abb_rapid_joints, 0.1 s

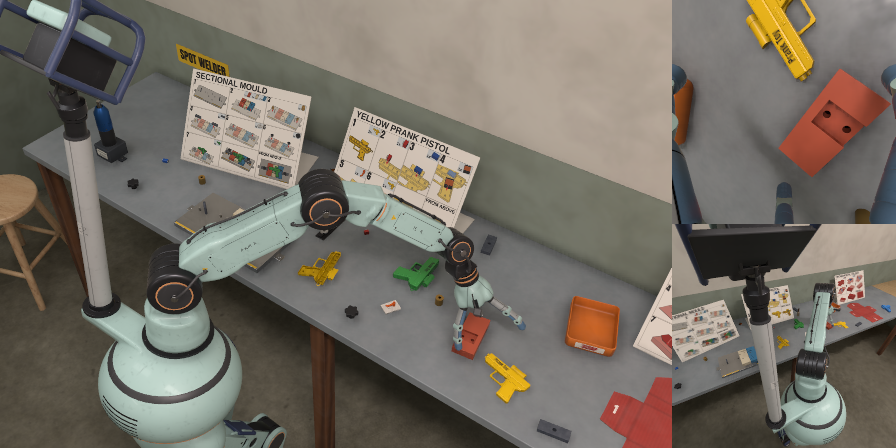R joints 45 51 69 -19 34 -127, 433 -566 72, 6 -46 -89, -12 88 -46, 142, tips 0 -91 141, 79 46 141, -79 46 141. Torso joints 254. Base. Camera -671 -901 1444, 59 43 -68, 58 -81 0
MoveAbsJ [45.5,51.0,68.8,-19.1,33.8,-127.3], vmax, fine, tool0;
g_MoveTo 142.1;
Set_thumb [0.0,-91.2,141.0];
Set_index [78.8,45.7,141.0];
Set_middle [-78.7,45.7,140.8];
Set_torso [253.8];
Set_base [0.0,0.0,0.0];

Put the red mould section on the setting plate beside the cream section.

MoveAbsJ [45.3,52.9,68.9,-20.3,31.9,-125.8], vmax, fine, tool0;
Set_thumb [0.0,-91.4,140.9];
Set_index [78.5,45.3,141.5];
Set_middle [-78.4,45.3,141.7];
